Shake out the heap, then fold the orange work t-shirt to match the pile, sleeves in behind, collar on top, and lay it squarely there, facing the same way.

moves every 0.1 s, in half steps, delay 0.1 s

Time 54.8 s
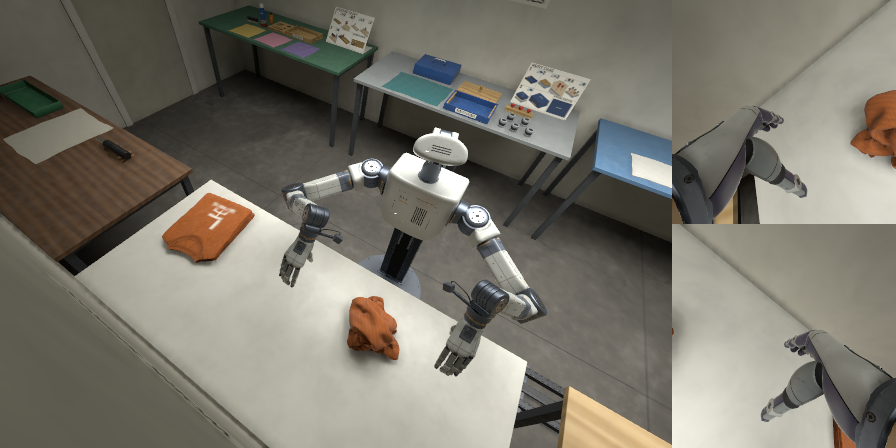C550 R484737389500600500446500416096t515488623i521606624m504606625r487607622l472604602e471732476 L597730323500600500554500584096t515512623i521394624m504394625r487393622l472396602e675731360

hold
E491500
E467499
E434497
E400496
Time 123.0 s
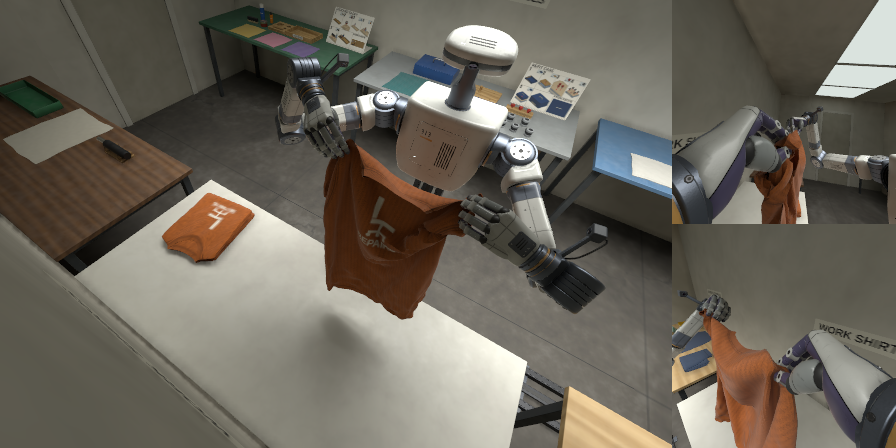C550 R511613402556574462485464408000t516540624i522552626m505549626r488547622l472549610e469656485 L576610357460530586570571507000t514456622i522443626m505442626r488451621l473449609e653670359

hold
hold
hold
hold
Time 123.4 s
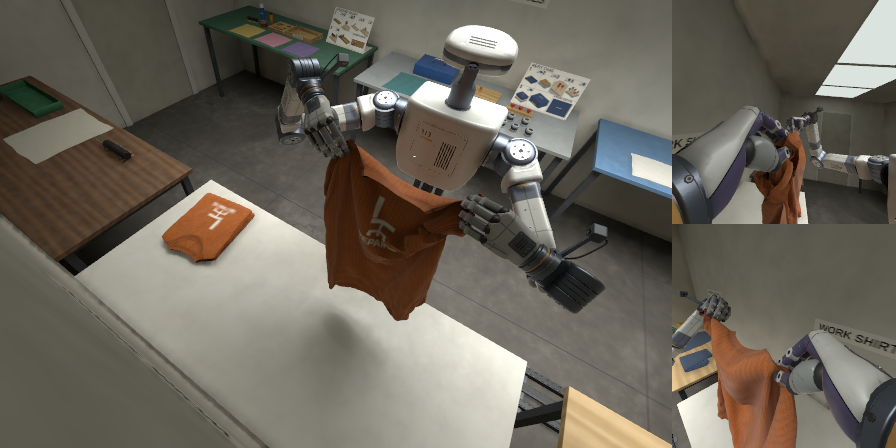C550 R511613402556574462485464408000t516540624i522552626m505549626r488547622l472549610e469656485 L576610358460530586570571507000t514456622i522443626m505442626r488451621l473449609e653670359

hold
hold
hold
hold
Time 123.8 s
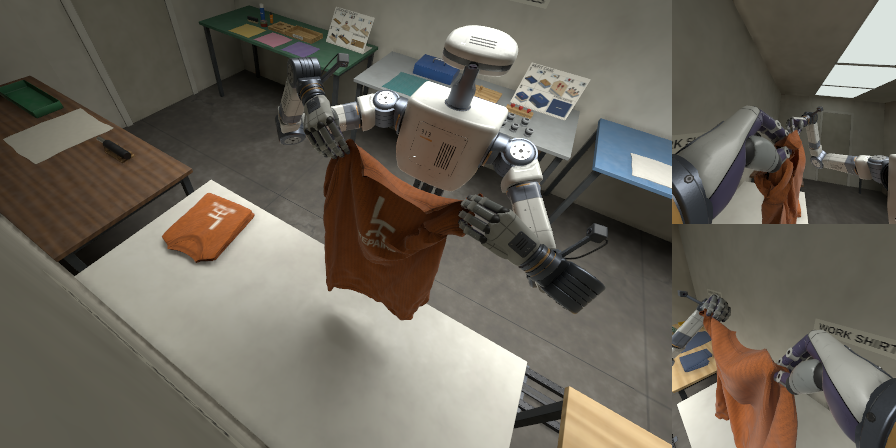C550 R511613402556574462485464408000t516540624i522551626m505549626r488547622l472549610e469656485 L576610357460530586570571507000t514456622i522443626m505442626r488451621l473449609e653670359

hold
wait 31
R507492497498504505500 L502510499506496495500
R514486493496506511500 L502522499512492492500
R523478489494508514500 L504532498518490487500
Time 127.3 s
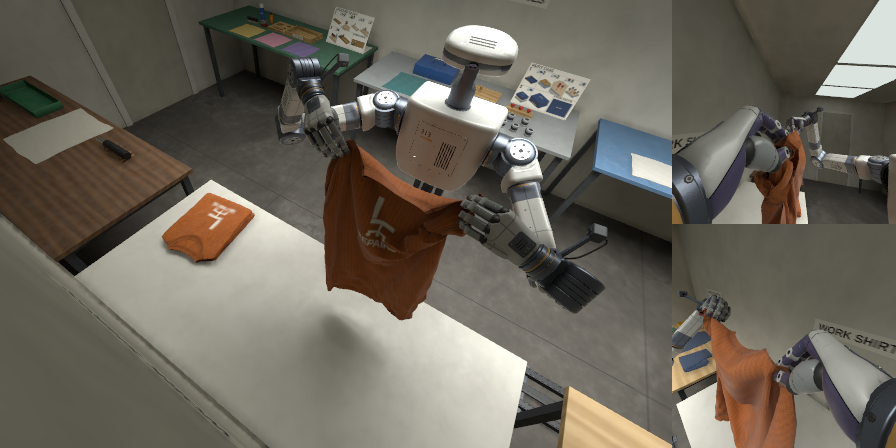C550 R511613402555574462485464408000t516540624i522552626m505549626r488547622l472549610e469656485 L576610358460530587570571508000t514456622i522443626m505442626r488451621l473449609e654670359

R528476484493508517500 L506536499520488486500
R532474482492510520500 L504542500523488482500
R532472482493510521500 L504546500524486481500
R532468482491512522500 L502550499525484479500
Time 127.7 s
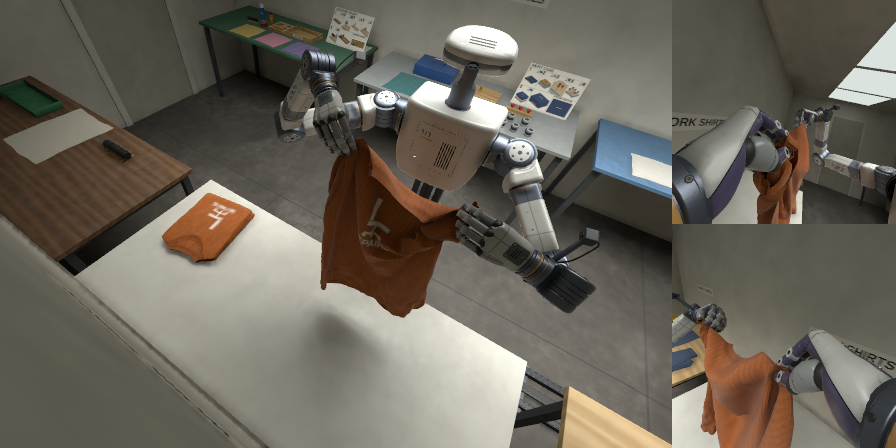C550 R515609399544578455484458411000t516540624i522552626m505549626r488547622l472549610e469650480 L577617357455522587575562523000t514456622i522443626m505442627r488451621l473449609e662675362

R532468480492512524500 L504552500527484478500e568514525
R534468479490514525500 L504552500529484477500
R539468479490512525500 L504554500529484477500
R539466479490512525500 L504554500527482478500
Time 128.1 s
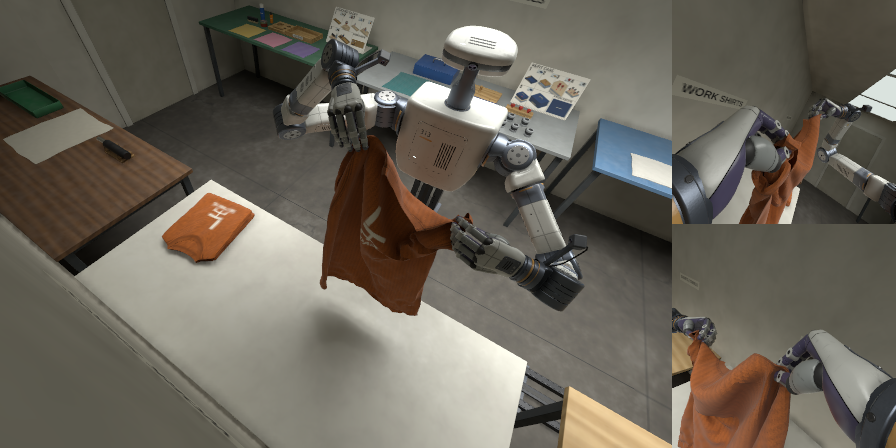C550 R521603395528581448484450415000t516541624i522552626m505549626r488547622l472549610e470642473 L577626357449513585580545541000t514456622i522443626m505442627r488451621l473449609e674679367

R535468481492512524500 L504552500527484478500
R532470480492512524500 L503550501527484478500
R532472480491512522500 L503546501525484479500
R529474482493512521500m500487493 L503544501522486481500
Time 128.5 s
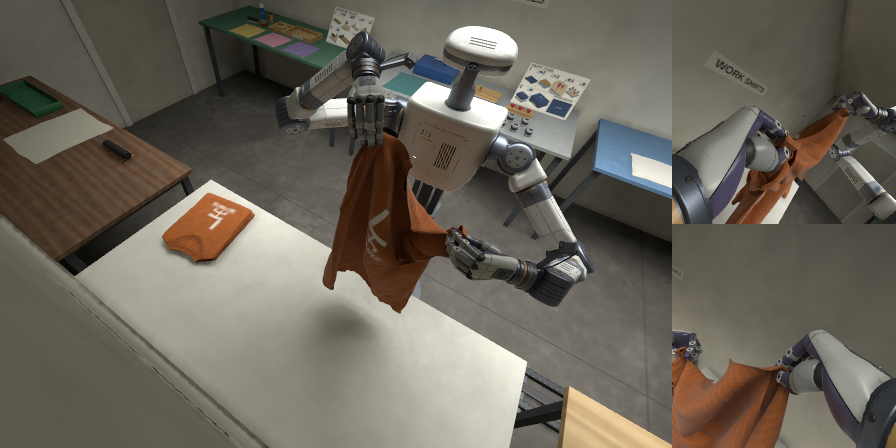C550 R527597391510580441486443419000t516541624i522552626m505549626r488547622l472549610e473632466 L577636357441505581579524556000t513455622i522443626m505442627r488451621l473449609e685679373

R528476484494510519500 L503540501521488483500
R524478486494508516500 L503534501519488484500
R519482489494506514500 L503528501516490488500e532476511
R511488495 L503518501510494493500t507470483
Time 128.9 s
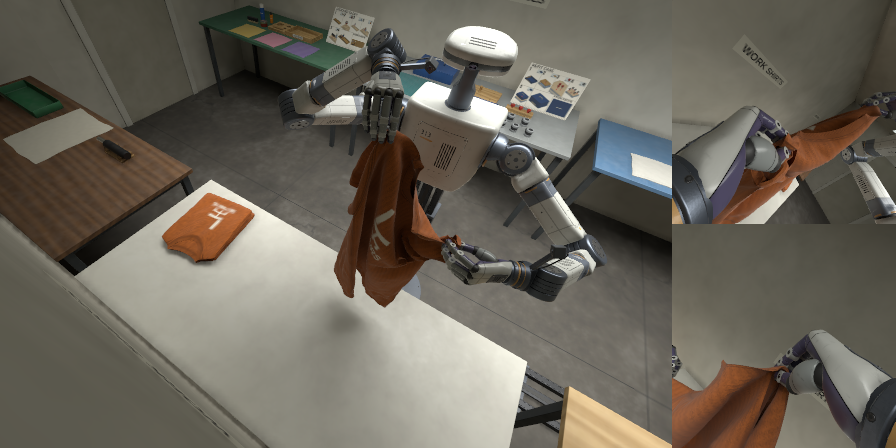C550 R532592387495578437489437423000t516541624i522552626m504548626r488547622l472549610e477624460 L578644357434501576575506565000t513455622i522443626m505442627r488451621l473449609e693676377

hold
hold
hold
hold
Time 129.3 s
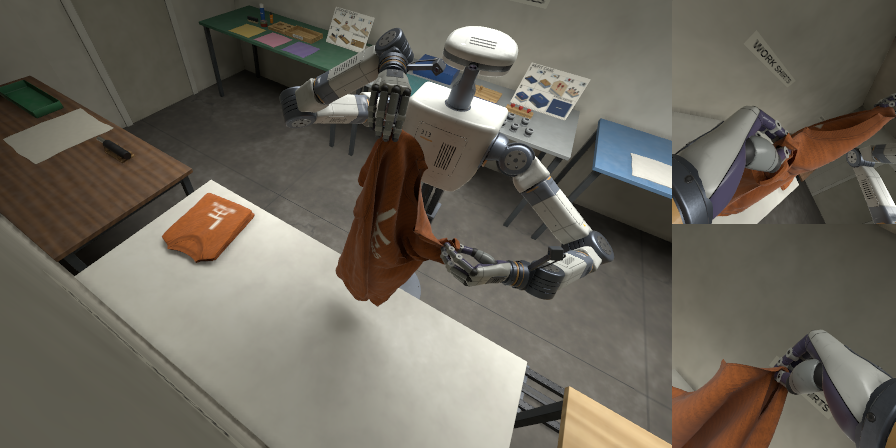C550 R534591386491576436490435424000t516541624i522552626m504548626r488547622l472549610e479622459 L578646357433499574574500567000t513455622i522443626m505441627r488451621l473449609e696674378

L500500500
R502500499500502500500 Lm500515493
Lt506479489i498517493m500508495r499495501l498495502
Lt503506501i499494500m500490499r499481503l496481504
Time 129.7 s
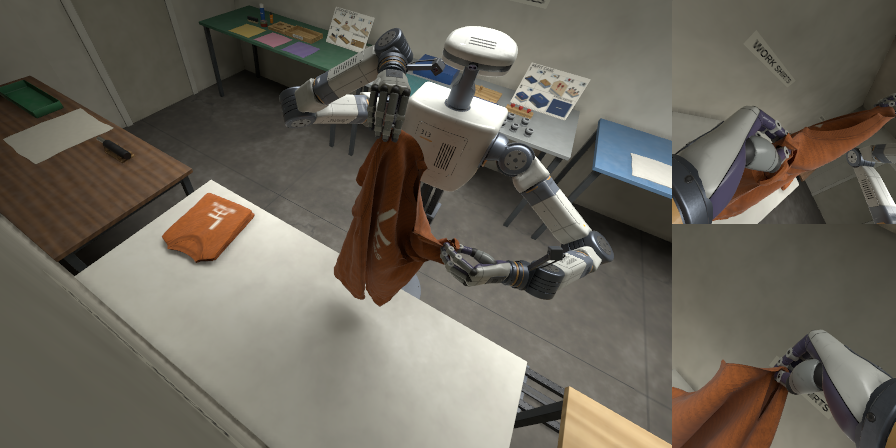C550 R533591386491576436489435424000t516541624i522552626m504548626r488547622l472549610e479622459 L578646357433500574574500567000t513455622i522443626m504441627r488451621l473449609e696674378

Lt502534504i499475500m500474499r498464501l498468501
Lt502541503i499469499r500472499l501471498
Lt501534500i500474498m500483499r502484498
Lt500514499i500489499m500491499r502491498l502489497
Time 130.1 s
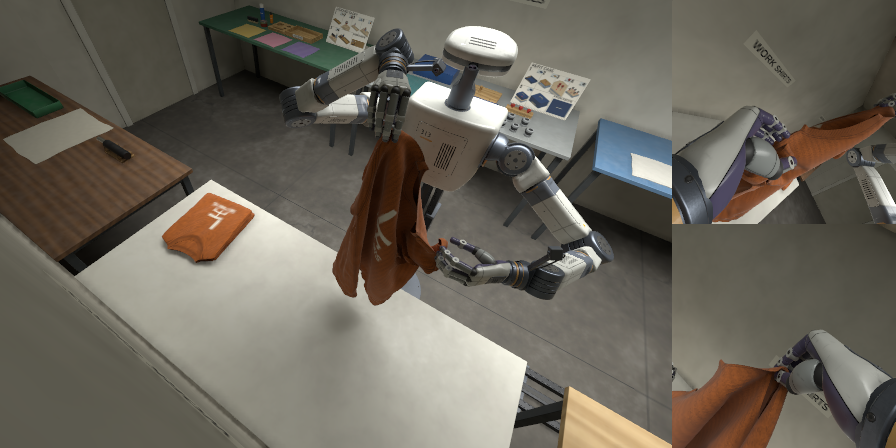C550 R533591386491576436489436424000t516541624i522552626m504548626r488547622l472549610e479621459 L578646357433500574574500567047t515482626i521421627m504420626r486419623l470419611e696674378

hold
hold
Lt500499500
Ll500501500
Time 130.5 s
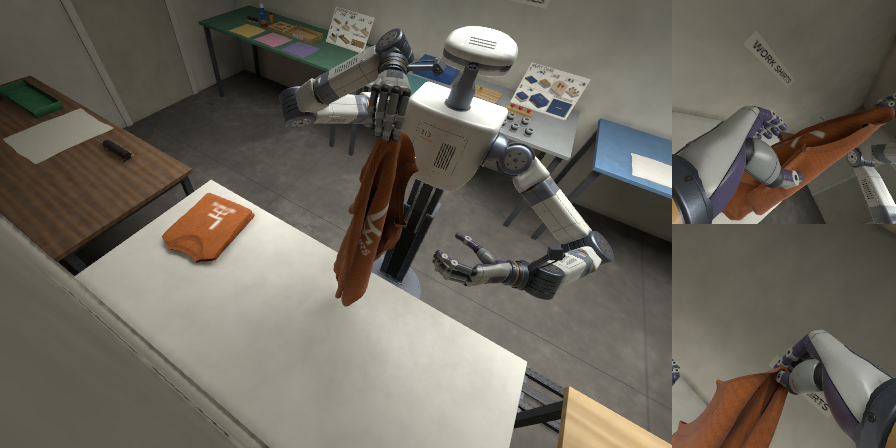C550 R534591386491576436489436424000t516541624i522552626m504548626r488547622l472549610e479621459 L578646357433500574574500567071t515496624i521410626m504411625r488411621l472408608e696674378

hold
Ll500500501
Ll500499500
hold
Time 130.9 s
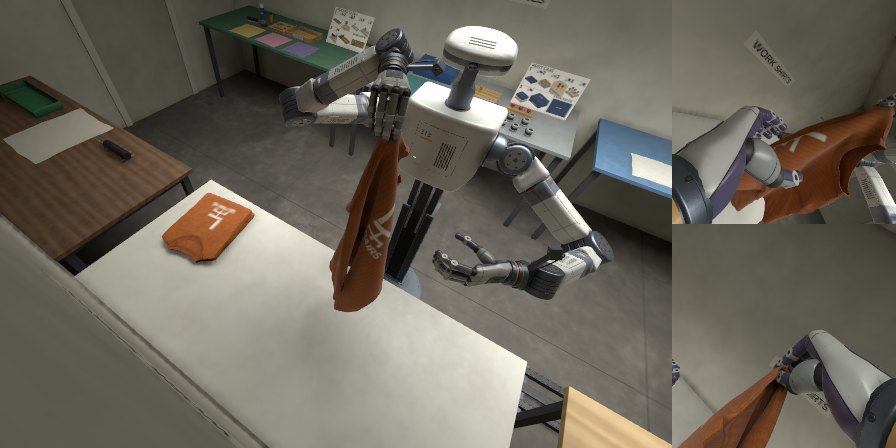C550 R533591386491576436489436424000t516541624i522552626m504548626r488547622l472549610e479621459 L578646357433500574574500567070t515496624i521410626m504411625r488410621l472409608e696674378

L505508497
L510520493
L516532488
L522540485
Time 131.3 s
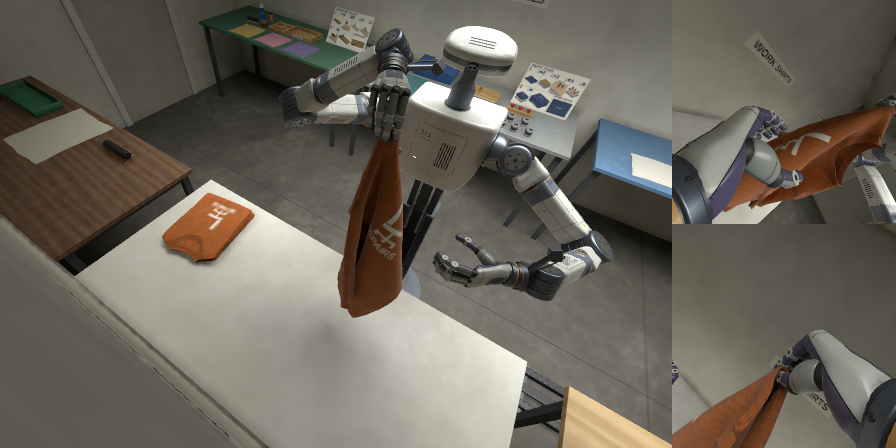C550 R533591386491576436489436424000t516541624i522552626m504548626r488547622l472549610e479621459 L579648356433500574574500567070t515496624i521410626m504411625r488410621l472408608e696674378

L525546483
L527550482
L529552482
L529552482e501532524
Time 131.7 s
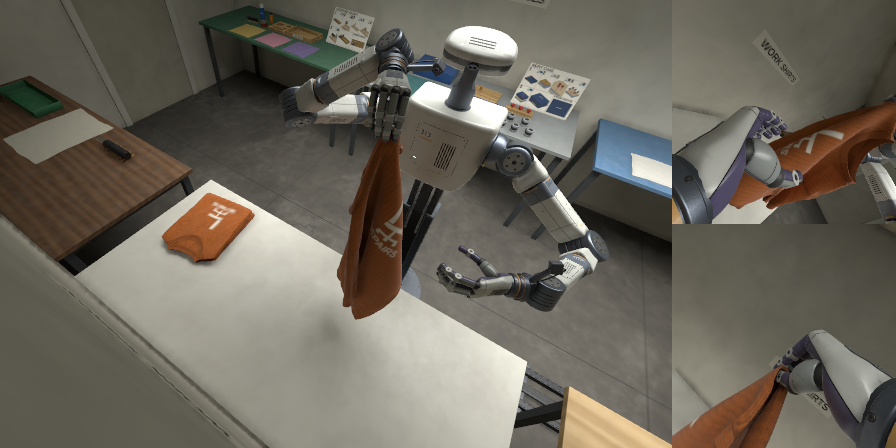C550 R534591386491576436489436424000t516541624i522552626m504548626r488547622l472549610e479621459 L583656353432500574574500568070t515496624i521410626m504411625r488410621l472408608e698678382

L527550482e497532521
L525548483e498528519
L522542485
L519536489
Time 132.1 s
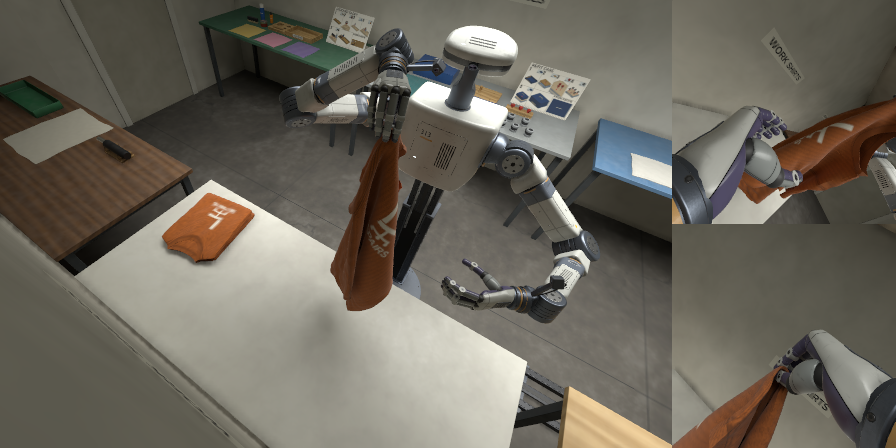C550 R533591386491576436489436424000t516541624i522552626m504548626r488547622l472549610e479621459 L589666350432499574574500568070t515496624i521410626m504411625r488410621l472408608e698683386

L514522491
L505510497
hold
hold
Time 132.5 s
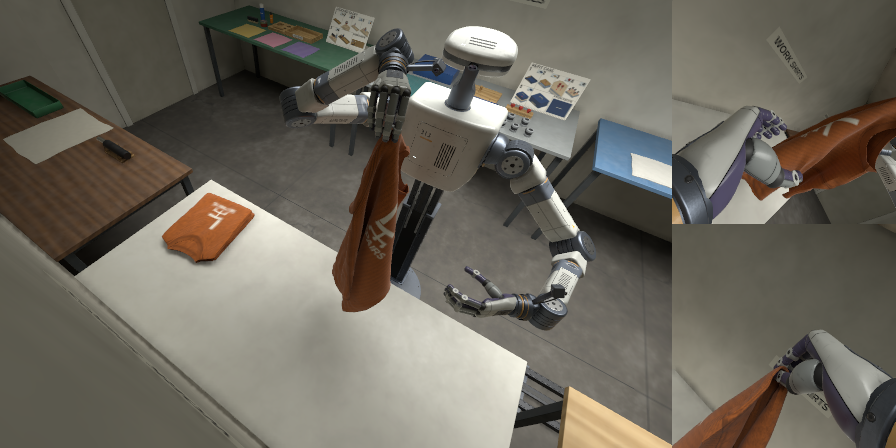C550 R534591386491576436489436424000t516541624i522552626m504548626r488547622l472549610e479621459 L591671348432499574574501568070t515496624i521410626m504411625r488410621l472408608e698685388

L500500500
hold
hold
hold
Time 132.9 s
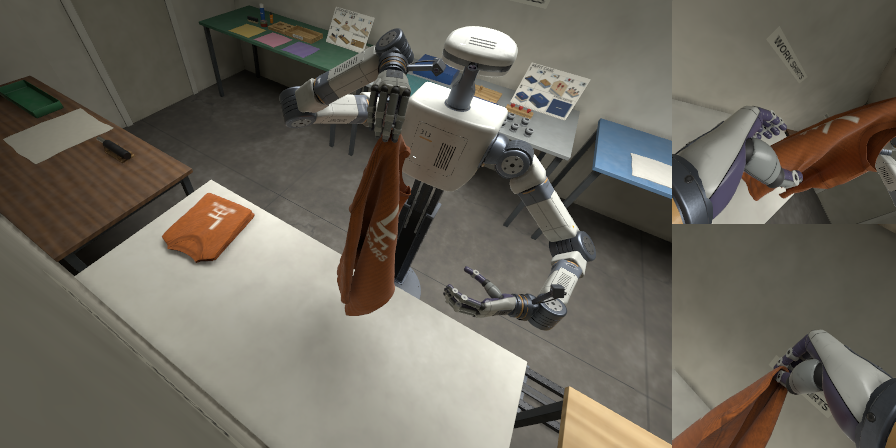C550 R533591386491576436489436424000t516541624i522552626m504548626r488547622l472549610e479621459 L591671348433500574574500567070t515496624i521410626m504411625r488410621l472408608e698685388

hold
hold
hold
hold
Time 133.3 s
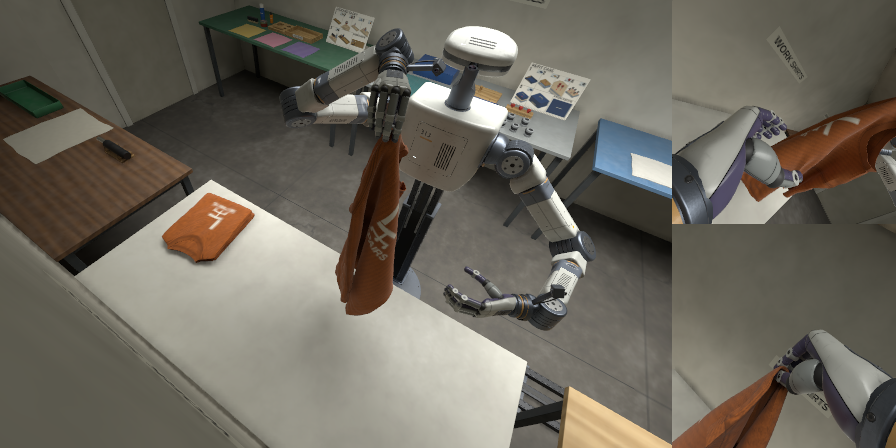C550 R533591386491576436489436424000t516541624i522552626m504548626r488547622l472549610e479621459 L591671348433500574574500567070t515496624i521410626m504411625r488410621l472408608e698685388

hold
hold
hold
hold
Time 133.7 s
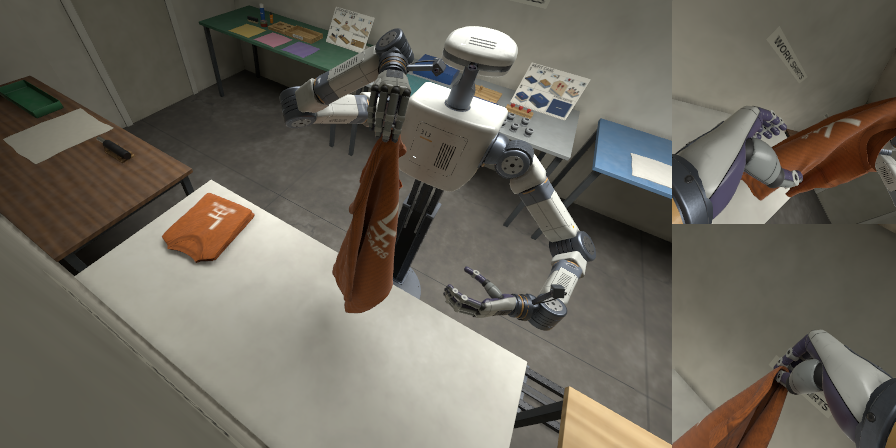C550 R533591386491576436489436424000t516541624i522552626m504548626r488547622l472549610e479621459 L591671348433500574574500567070t515496624i521410626m504411625r488410621l472408608e698685388

hold
hold
hold
hold
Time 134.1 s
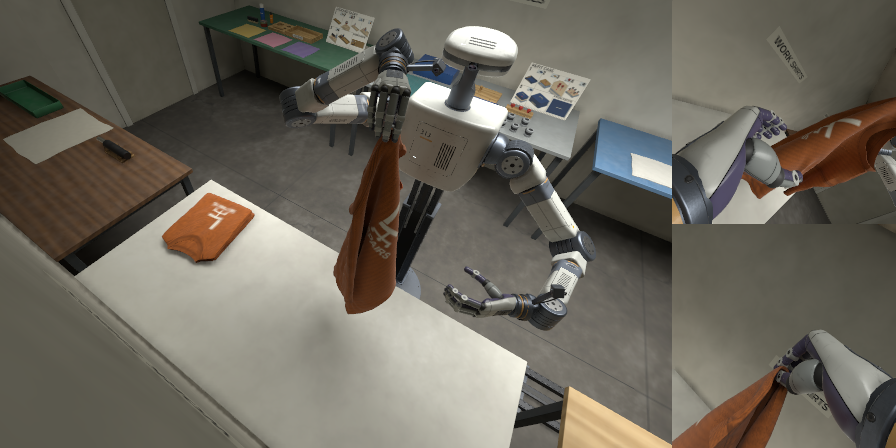C550 R533591386491576436489436424000t516541624i522552626m504548626r488547622l472549610e479621459 L591671348433500574574500567070t515496624i521410626m504411625r488410621l472408608e698685388

hold
hold
hold
hold
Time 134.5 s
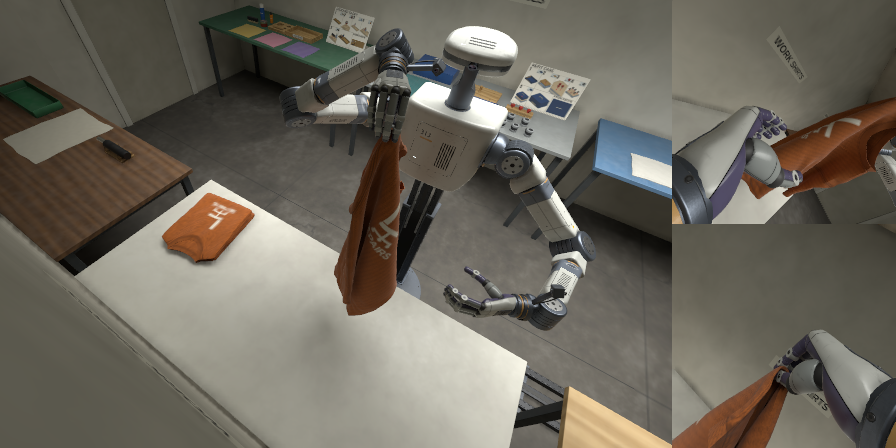C550 R533591386491576436489436424000t516541624i522552626m504548626r488547622l472549610e479621459 L591671348433500574574500567070t515496624i521410626m504411625r488410621l472408608e698685388

hold
hold
hold
hold
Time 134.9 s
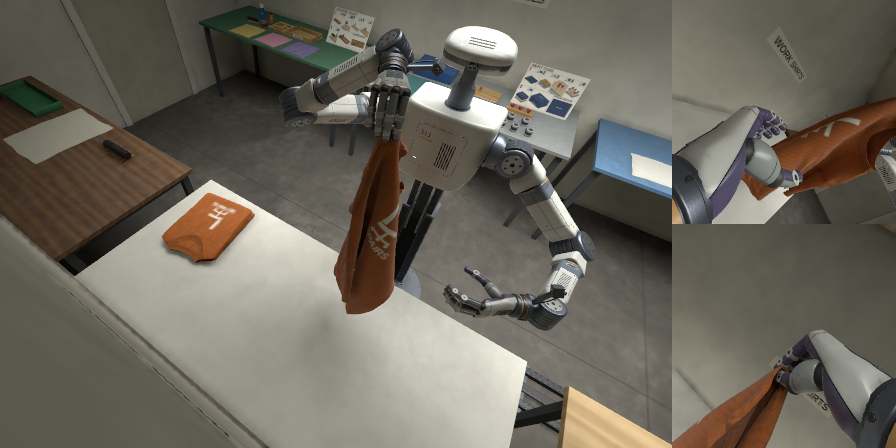C550 R533591386491576436489436424000t516541624i522552626m504548626r488547622l472549610e479621459 L591671348433500574574500567070t515496624i521410626m504411625r488410621l472408608e698685388

hold
hold
hold
hold
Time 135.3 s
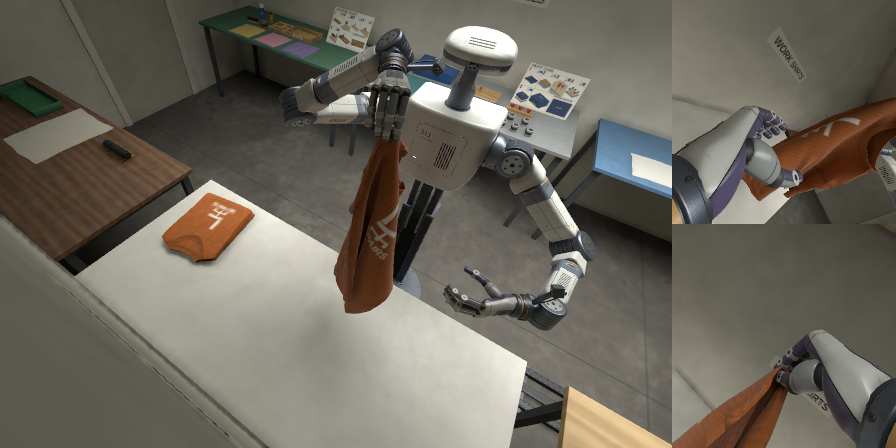C550 R533591386491576436489436424000t516541624i522552626m504548626r488547622l472549610e479621459 L591671348433500574574500567070t515496624i521410626m504411625r488410621l472408608e698685388

hold
hold
hold
hold
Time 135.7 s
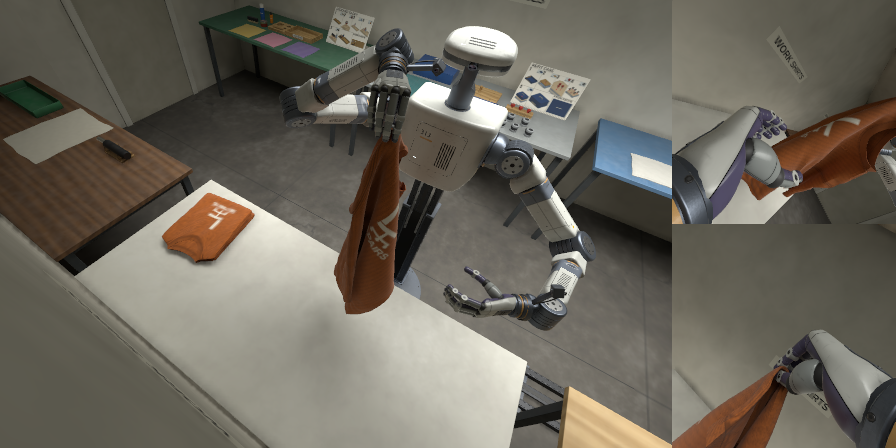C550 R533591386491576436489436424000t516541624i522552626m504548626r488547622l472549610e479621459 L591671348433500574574500567070t515496624i521410626m504411625r488410621l472408608e698685388

hold
hold
hold
hold
hold
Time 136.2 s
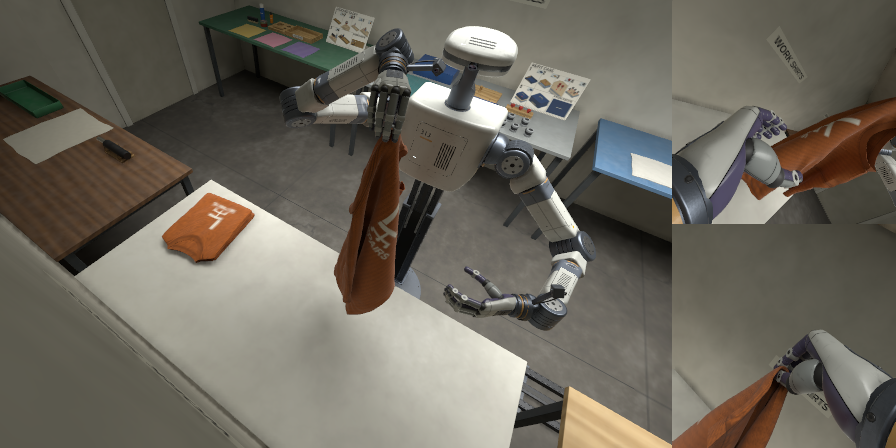C550 R533591386491576436489436424000t516541624i522552626m504548626r488547622l472549610e479621459 L591671348433500574574500567070t515496624i521410626m504411625r488410621l472408608e698685388

hold
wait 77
R495498494500504500500 L494502505500494500500
R487498486500510500500 L487502511500488500500
R481498480500516500500 L482504513500484500500
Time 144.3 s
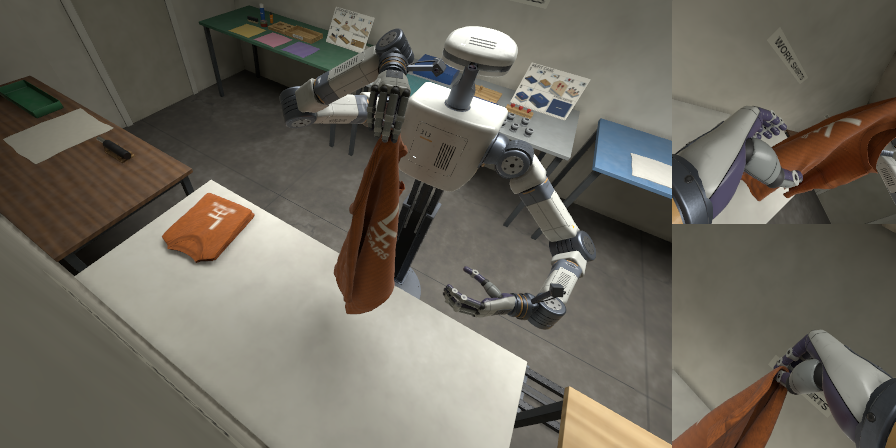C550 R533591385490577436488436424000t516541624i522552626m504548626r488547622l472549610e479621459 L591671348431500572572500569070t515496624i521410626m504411625r488410621l472408608e698685388

R480498477498518501500 L480502514500482500500
R478498473498520501500 L477502516500478500500
R475498472498522501500 L474502519500476500500
R474498470500524500500e515490480 L472504520500474500500
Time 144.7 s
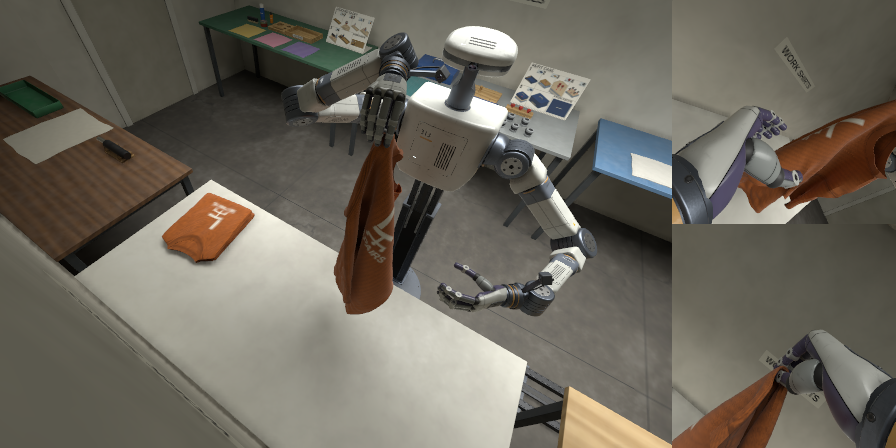C550 R528591381482576438479435427000t516541624i522552626m504548626r488547622l472549610e480619457 L586672351422500563563500578070t515496624i521410626m504411625r488410621l472408608e701686391

R473498467498524501500 L470504521500472500500
R469500464498526501500 L469504524500472500500
R469498464499528503500e515474490 L468506525500472500500
R469498464500528500500e516462497 L464504526500470500500
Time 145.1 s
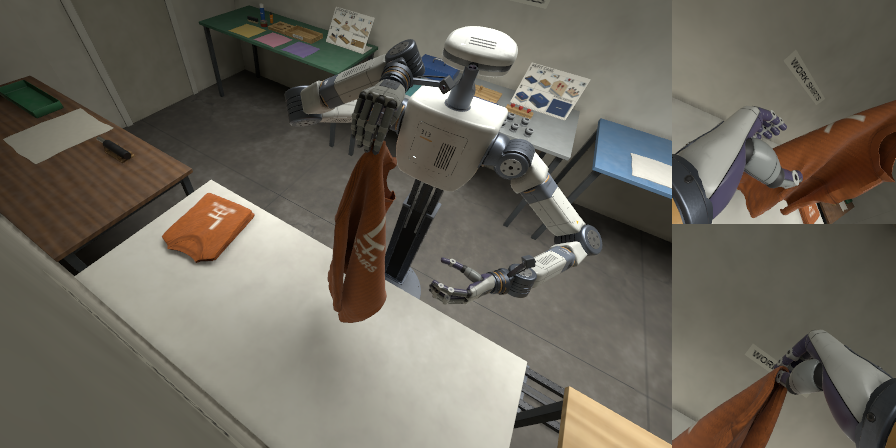C550 R522591374472576441467435432000t516541624i522552626m504548626r488547622l472549610e483617454 L580673354412500548548500588070t515496624i521410626m504411625r488410621l472408608e704683393

R469496464498528501500e516456501 L464502526500470500500
R469498464498528501500e518456500 L468500525500470500500e493426444
R469498464498526501500e521456498 L470504521500470500500e480460454
R469498464498526501500e525458497 L469508519502470499500e468498467
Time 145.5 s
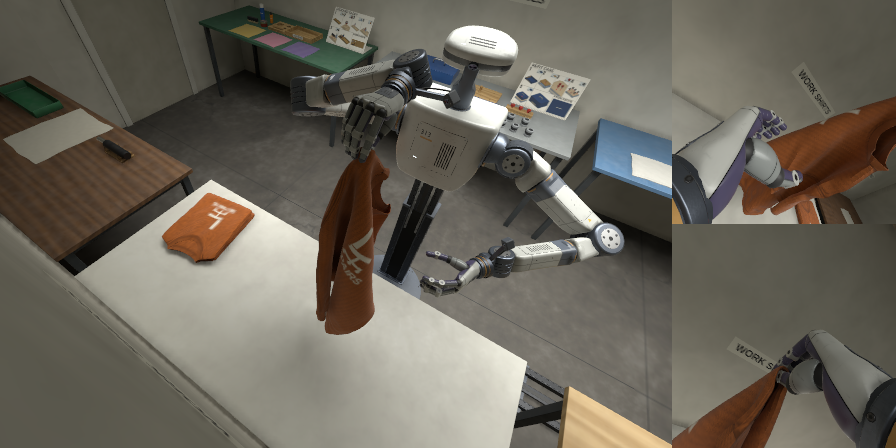C550 R516590367461575447455434439000t516541624i522552626m504547626r488547622l472549610e486610453 L572673359404499529529501596070t515496624i521410626m504411625r488410621l472408608e705671385

R469498464498526501500e528460493 L469508519500472500500
R473498467498524501500e530462492 L470508521500474500500
R475498468498522501500e531462491 L470506521500474500500
R475498472498522501500e531464491 L470502521500476500500
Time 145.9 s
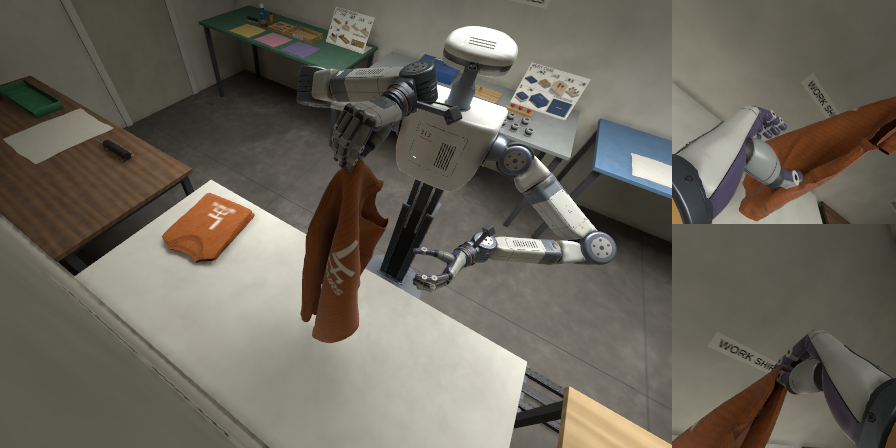C550 R510590360452575454446434448000t517541624i522552626m504547625r488547622l472549610e492602452 L566674362401499511511500599070t515496624i521410626m504411625r488410621l472408608e699674380

R477498476498520501500e531466491 L473502518500478500500
R481498478500518500500e529472490 L477502516500482500500
R484498481500514500500e526480490 L482502513500486500500
R490498489 L489502510500490500500
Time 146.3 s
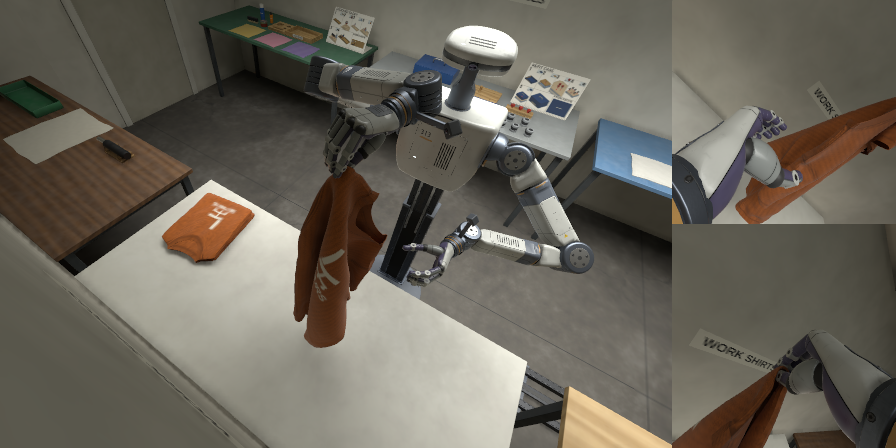C550 R505590356447575460440433456000t517541624i522552626m504547625r488547622l472549610e498595451 L561675364400499497497500600070t515496624i521410626m504411625r488410621l472408608e689684379

hold
R500498500
hold
hold
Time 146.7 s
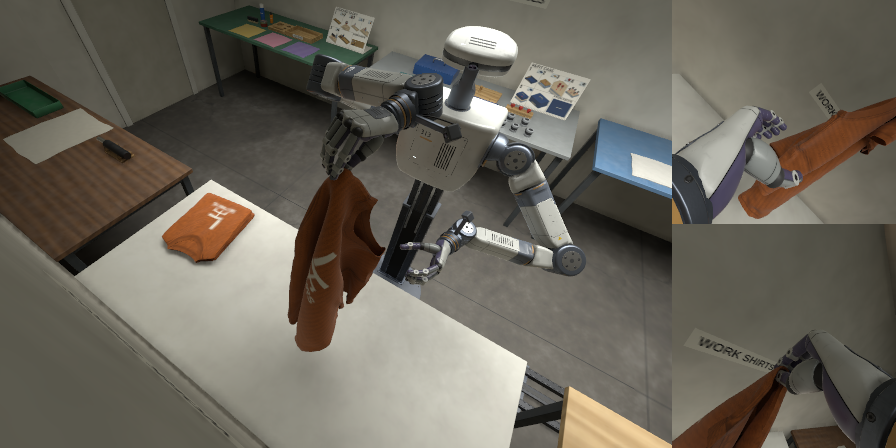C550 R504590355446574461439433457000t517541624i522552626m504547625r488547622l472549610e500594450 L560675365400499494494500600070t515496624i521410626m504411625r488410621l472408608e686687379

hold
hold
hold
hold
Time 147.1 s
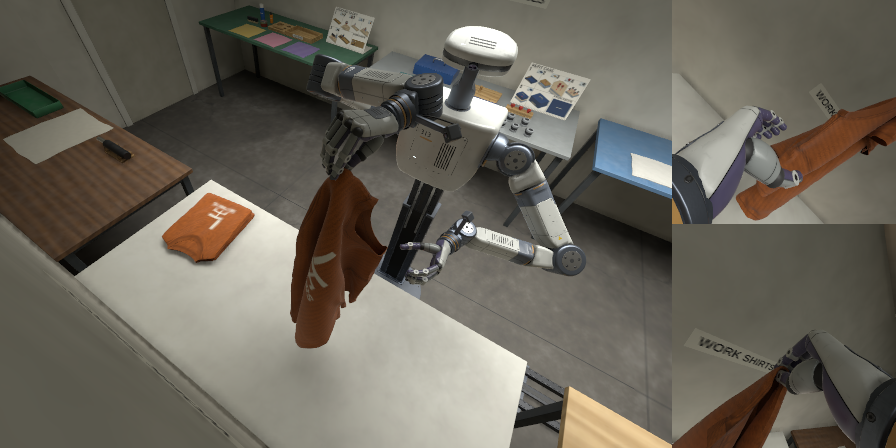C550 R504590354446574461439433457000t517541624i522552626m504547625r488547622l472549610e500594450 L560675365400499494494500600070t515496624i521410626m504411625r488410621l472408608e686687379

hold
hold
hold
hold
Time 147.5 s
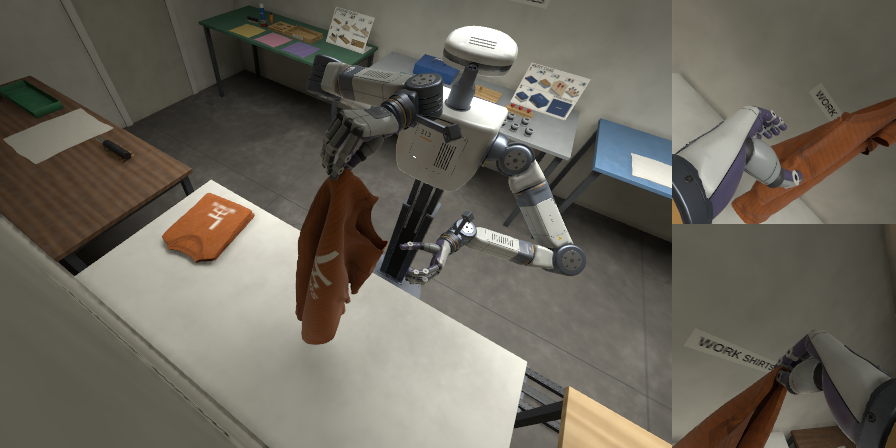C550 R504590354446574461439433457000t517541624i522552626m504547625r488547622l472549610e500594450 L560675365400499494494500600070t515496624i521410626m504411625r488410621l472408608e686687379

hold
hold
hold
hold
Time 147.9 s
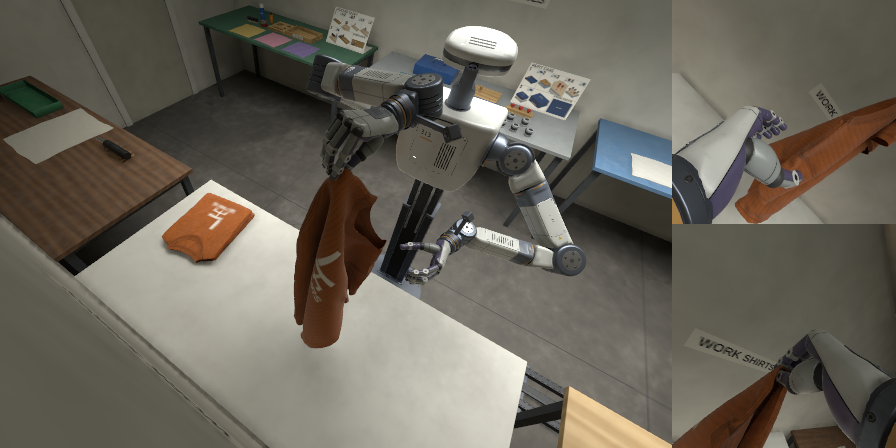C550 R504590354446574461439433457000t517541624i522552626m504547625r488547622l472549610e500594450 L560675365400499494494500600070t515496624i521410626m504411625r488410621l472408608e686687379

hold
hold
hold
hold
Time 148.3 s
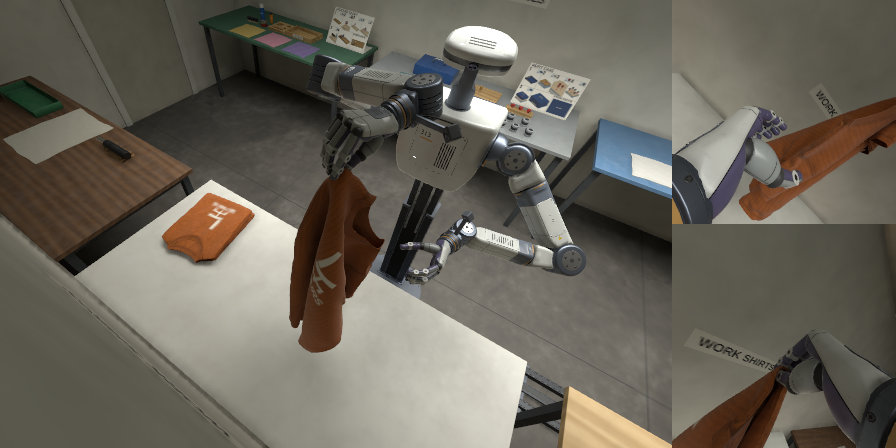C550 R504590354446574461439433457000t517541624i522552626m504547625r488547622l472549610e500594450 L560675365400499494494500600070t515496624i521410626m504411625r488410621l472408608e686687379

hold
hold
hold
hold
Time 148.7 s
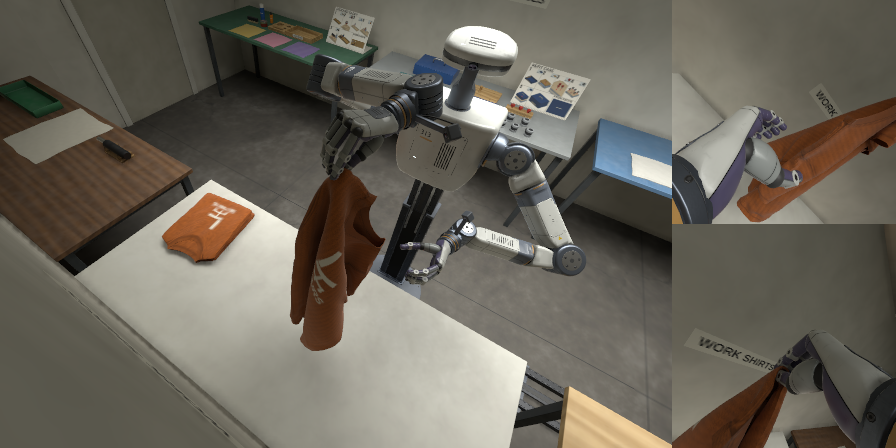C550 R504590354446574461439433457000t517541624i522552626m504547625r488547622l472549610e500594450 L560675365400499494494500600070t515496624i521410626m504411625r488410621l472408608e686687379

hold
hold
hold
hold
